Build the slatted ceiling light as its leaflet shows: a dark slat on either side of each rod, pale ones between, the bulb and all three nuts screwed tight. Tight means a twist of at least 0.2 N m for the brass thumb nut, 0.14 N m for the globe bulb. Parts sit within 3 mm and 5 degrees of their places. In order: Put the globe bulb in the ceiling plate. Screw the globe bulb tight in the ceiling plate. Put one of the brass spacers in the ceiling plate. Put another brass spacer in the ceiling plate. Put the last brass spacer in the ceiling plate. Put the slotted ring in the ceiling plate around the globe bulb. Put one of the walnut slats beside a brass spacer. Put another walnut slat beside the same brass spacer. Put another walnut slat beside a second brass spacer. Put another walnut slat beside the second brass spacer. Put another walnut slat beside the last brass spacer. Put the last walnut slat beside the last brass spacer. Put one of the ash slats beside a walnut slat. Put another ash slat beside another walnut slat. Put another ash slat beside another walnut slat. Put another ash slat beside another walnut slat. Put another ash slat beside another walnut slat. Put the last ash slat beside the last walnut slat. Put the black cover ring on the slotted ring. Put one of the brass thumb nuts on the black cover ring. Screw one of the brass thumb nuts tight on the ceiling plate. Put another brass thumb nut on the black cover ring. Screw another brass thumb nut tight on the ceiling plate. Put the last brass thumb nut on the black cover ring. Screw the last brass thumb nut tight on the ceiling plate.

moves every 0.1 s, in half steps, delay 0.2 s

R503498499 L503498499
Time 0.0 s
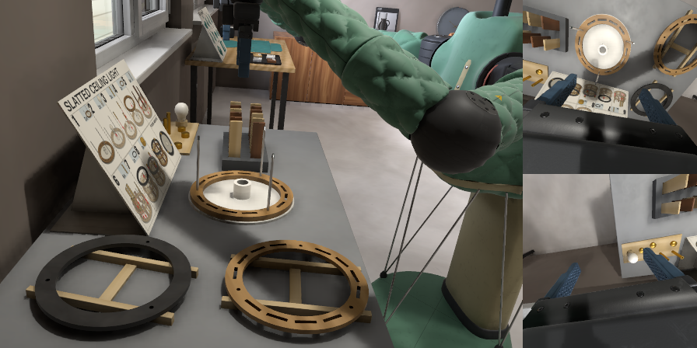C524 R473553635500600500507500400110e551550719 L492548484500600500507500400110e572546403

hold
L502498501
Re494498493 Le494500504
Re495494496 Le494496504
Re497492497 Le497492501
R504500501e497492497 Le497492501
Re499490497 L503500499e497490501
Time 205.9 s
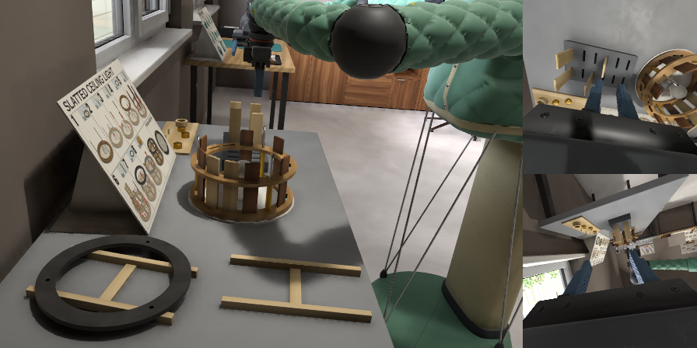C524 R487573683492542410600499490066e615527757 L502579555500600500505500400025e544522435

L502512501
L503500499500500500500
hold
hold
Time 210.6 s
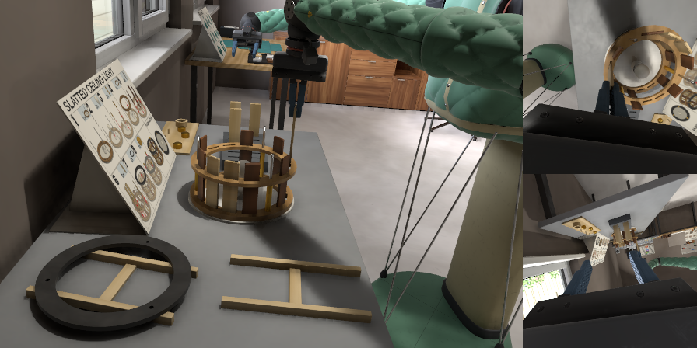C524 R487573683492542410600499490066e615527757 L522572490500600500401500513004e595519387

L501506496
L501514496
L501516496
L503510499
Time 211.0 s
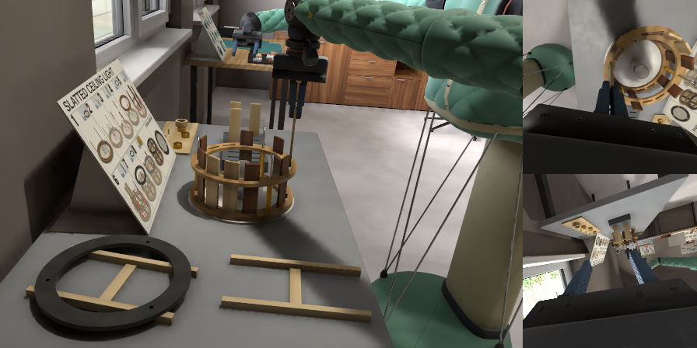C524 R487573683492542410600499490066e615527757 L522573490500600500401500513004e595519387

L503510499
L503508499
L503504499
L503500499
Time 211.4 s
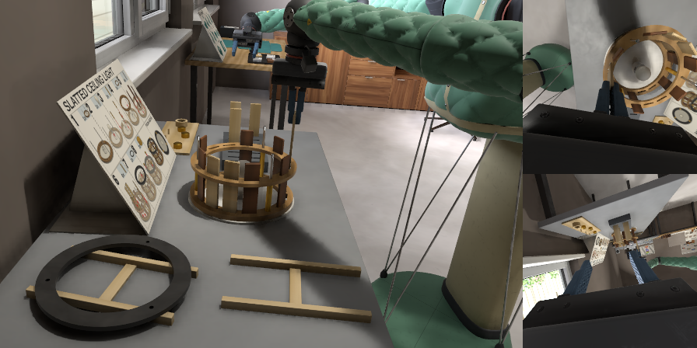C524 R487573683492542410600499490066e615527757 L522576490500600500401500513004e595521387

hold
hold
L503518497
L503540497
L501564498
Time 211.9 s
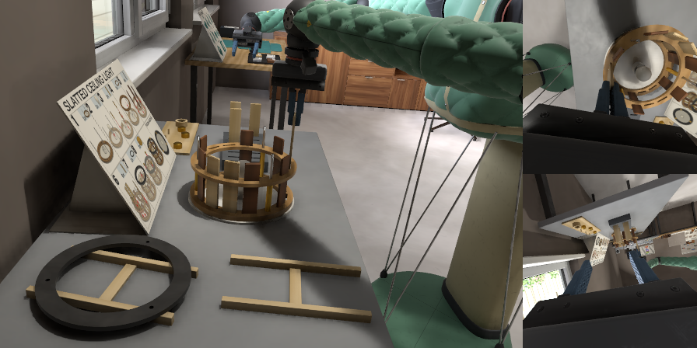C524 R487573683492542410600499490066e615527757 L522576490500600500401500513004e595521387

L501574498e491526507
L503564499
L503546499
L503532499
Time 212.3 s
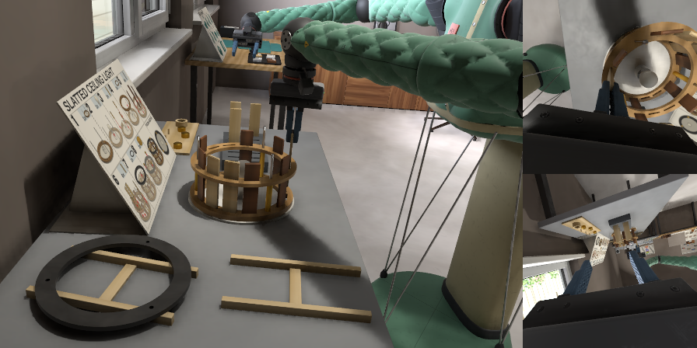C524 R487573683492542410600499490066e615527757 L522588490500600500401500513004e595525387

L503524497
L503514497
hold
hold
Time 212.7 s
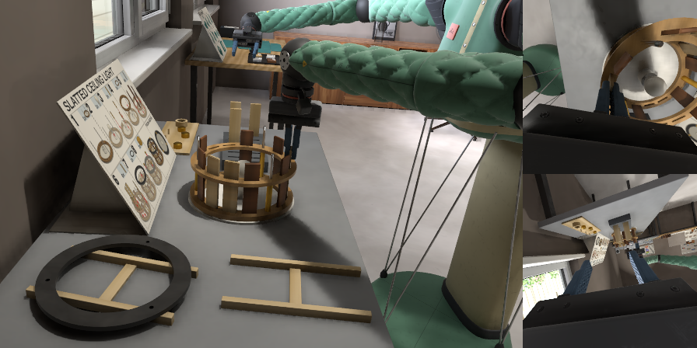C524 R487573683492542410600499490066e615527757 L522597490500600500401500513004e595529388

hold
L501498498500500500516
hold
L503498499
hold
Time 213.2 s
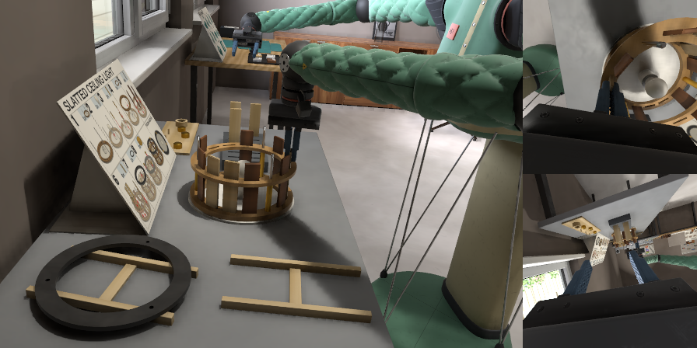C524 R487573683492542410600499490066e615527757 L522597490500600500401500513004e595529388

hold
hold
L501488498
L501470498
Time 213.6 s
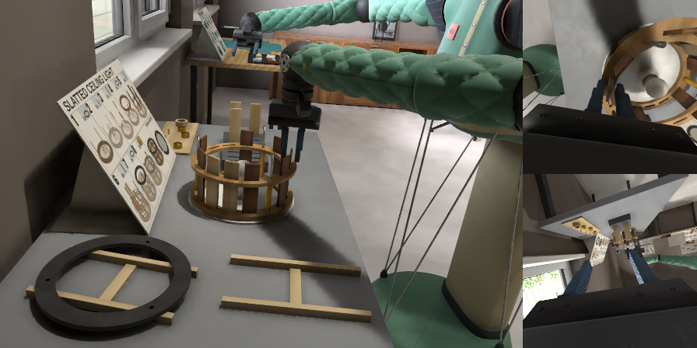C524 R487573683492542410600499490066e615527757 L522597490500600500401500513020e595529388

L501444503502498501500
L500422506500494500500
L489414524500484500500e464472517
L478422547500468500500e439476533
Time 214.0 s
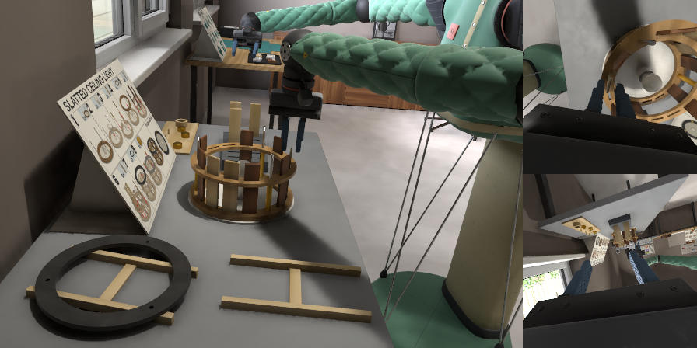C524 R487573683492542410600499490066e615527757 L522590490500600500401500512020e595527388

L468438569500452500503e418486551
L462460586500442500500e407498562
L459476596500436500505e402502571
L459488596500436500500
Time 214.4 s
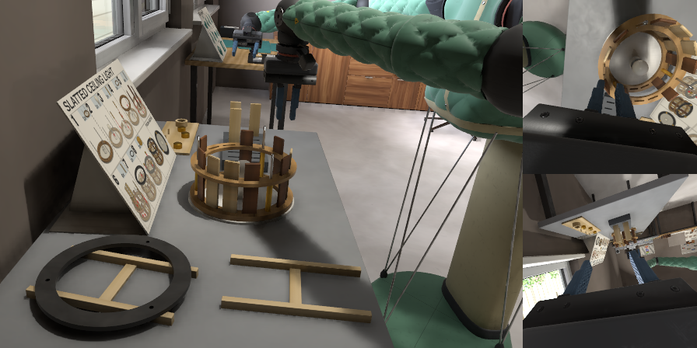C524 R487573683492542410600499490066e615527757 L516575501500600500401500485020e586522393

L458490598500434500500
L459490596500434500500
L458492598501434503500e417506587
L456494597501434503500e423506589
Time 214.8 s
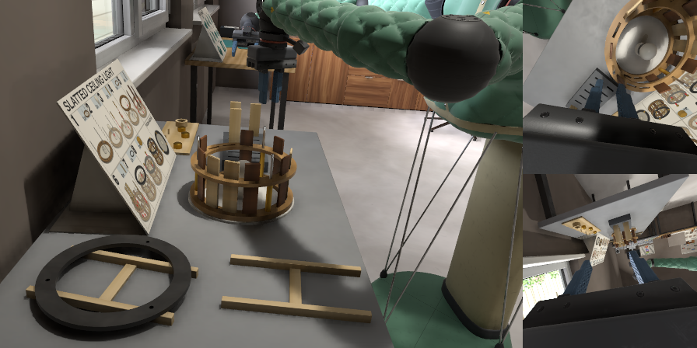C524 R487573683492542410600499490066e615527757 L507573522501600500419500442025e567522408

L456492597499434502500e426508592
L458494598500434500500e428506599
L458500598502434501500
L460512592501436503500
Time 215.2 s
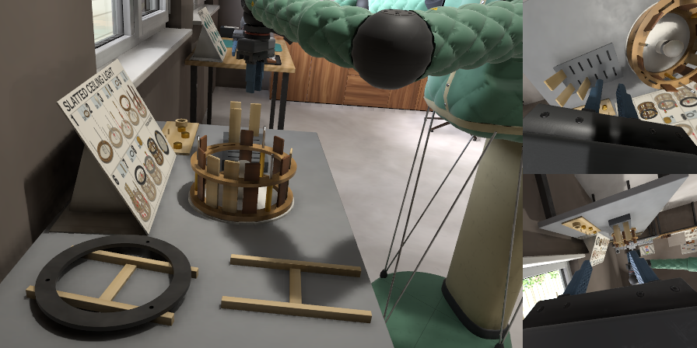C524 R487573683492542410600499490066e615527757 L497572543500600499455500411025e551523425

L463532582499442502500
L473552563499456502500
L484560539501472503500
L495552515502486501500
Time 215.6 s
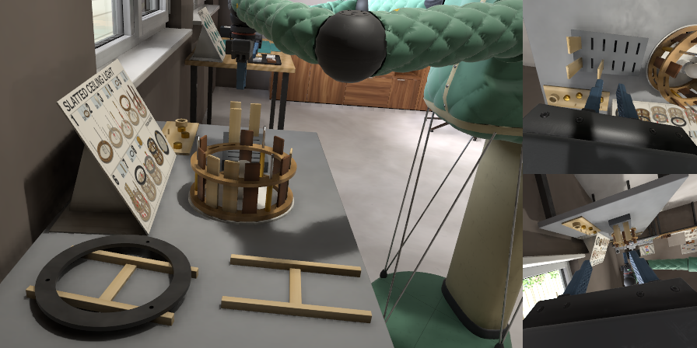C524 R487573683492542410600499490066e615527757 L489576561501600499497499400025e540526444

L499534502e497520514
L501512498
hold
hold
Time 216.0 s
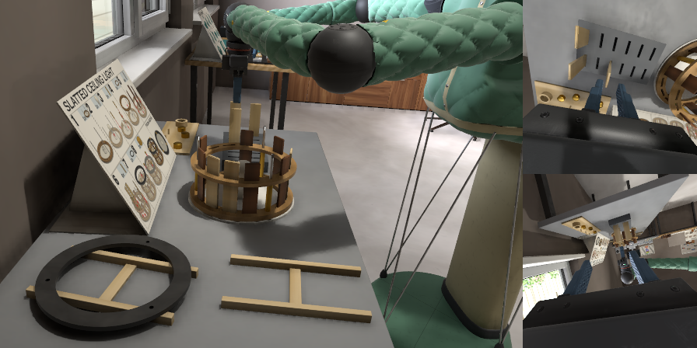C524 R487573683492542410600499490066e615527757 L487586565501600500506500400025e538532449

hold
L501510498
L503524497
L503536497
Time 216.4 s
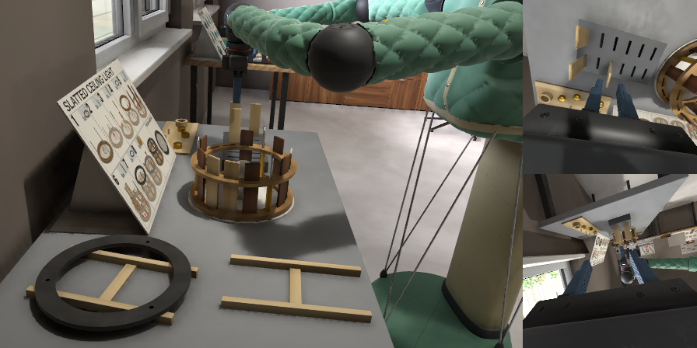C524 R487573683492542410600499490066e615527757 L487586566500600500506500400025e538531449

L503540499
L503536499
L503526499
L503512499
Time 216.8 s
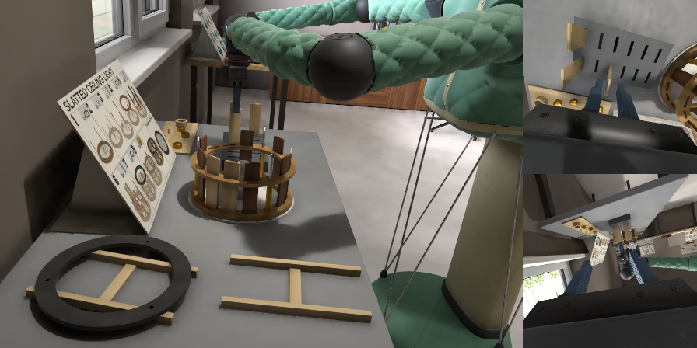C524 R487573683492542410600499490066e615527757 L487595565501600500506500400025e538535450

hold
hold
L503496499499500502475
hold
hold
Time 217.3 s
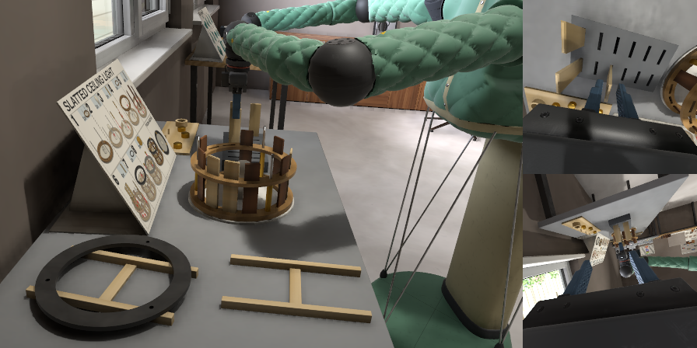C524 R487573683492542410600499490066e615527757 L487597565500600500506500400025e539538450

hold
hold
hold
L501476498
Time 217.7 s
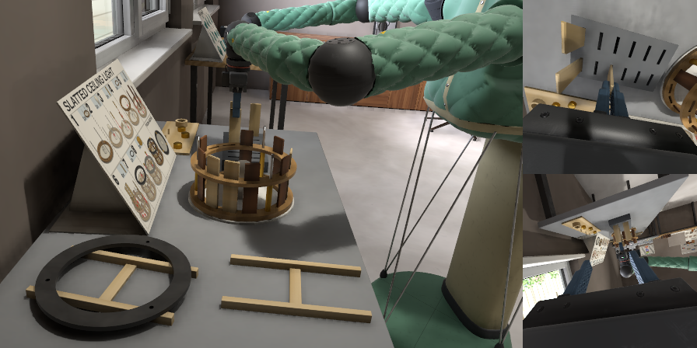C524 R487573683492542410600499490066e615527757 L487597565500600500506500400004e538538450

L501452496e494480506
L505424493500502500500e494464500
L510408484500508500500e496458494
L522406463501522498500e505454474
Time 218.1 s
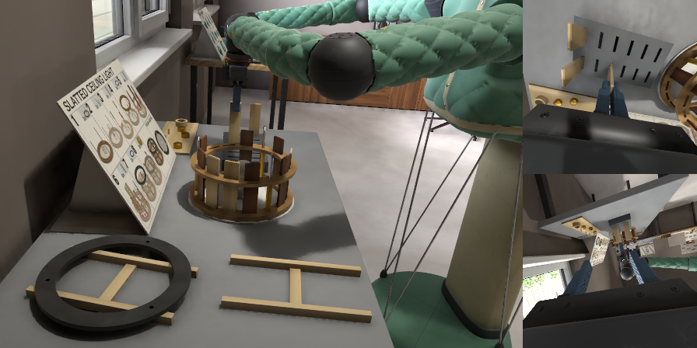C524 R487573683492542410600499490066e615527757 L487591565500600500506500400004e538535449

L533412440501536498500
L542430420501544498500
L547440411500552500500
L551448408500554500500
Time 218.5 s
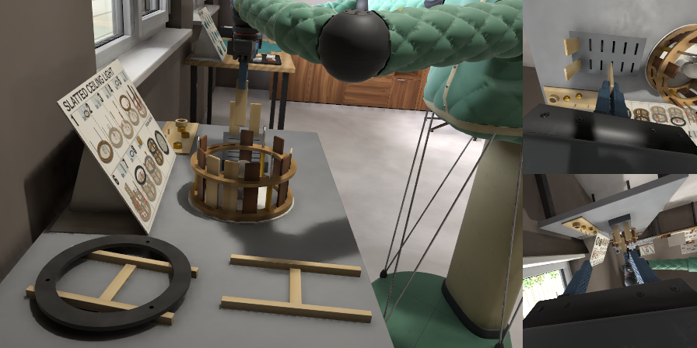C524 R487573683492542410600499490066e615527757 L492573556500600500487500401004e541525442

L551448406501556498500e550474427
Re485506495 L552450404499556497500
L551450406498556499500
L551450406500556500500
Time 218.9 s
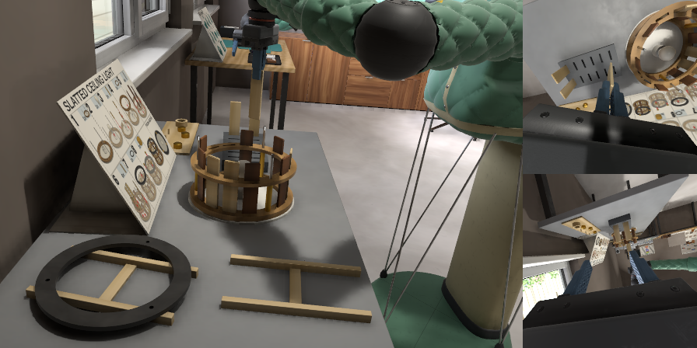C524 R487573683492542410600499490066e615528757 L502562538500600501450500413004e551520424

L553456402501556498500
L550466403501556498500
L549482405498556499500
L543510416498548499500
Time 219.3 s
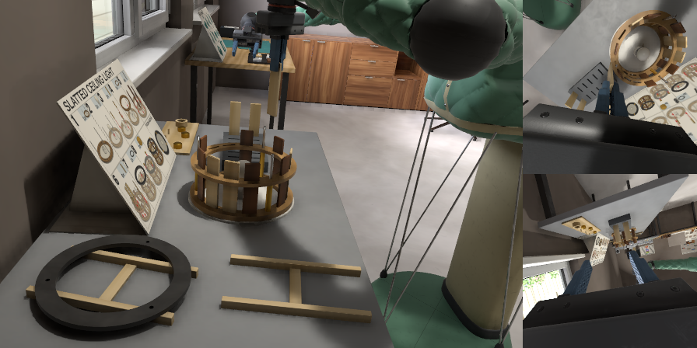C524 R487573683491542410600499490066e615527757 L512553518500600500420500440004e566515407

L537538435500538500500
L523568460500524500500
L511582481500510500500e516530491
L505574493498504499500
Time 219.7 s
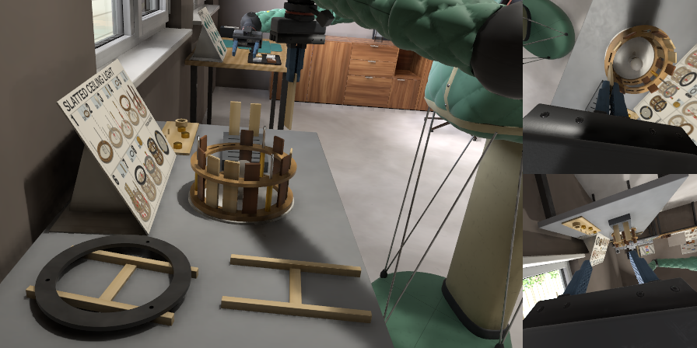C524 R487573683491542410600499490066e615527757 L520557502499600500405500469004e582517395

L501552496
L503526497
hold
hold
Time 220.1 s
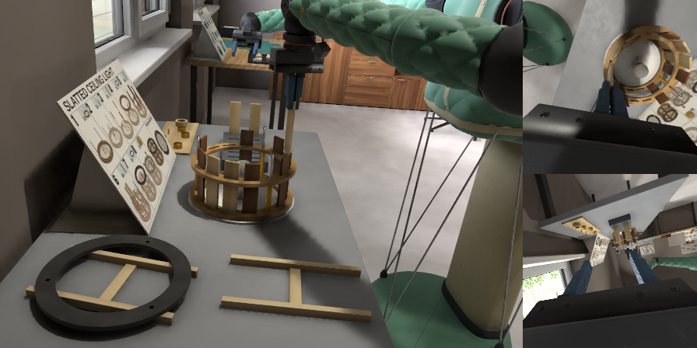C524 R487574683492542410600499490066e615527757 L521571501500600499404500471004e585522393

hold
L500506500
L500514500
L501516498
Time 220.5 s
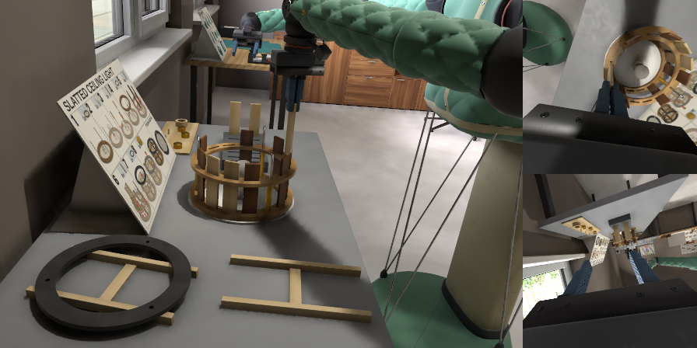C524 R487573683492542410600499490066e615527757 L521572501500600499404500471004e586522393

L503512497
L503508497
L503508499
hold
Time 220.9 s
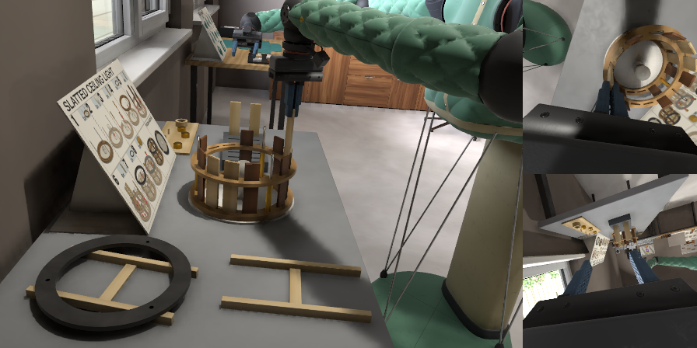C524 R487573683492542410600499490066e615527757 L521575501500600499404500471004e586524393

hold
L503498499502500501500
hold
hold
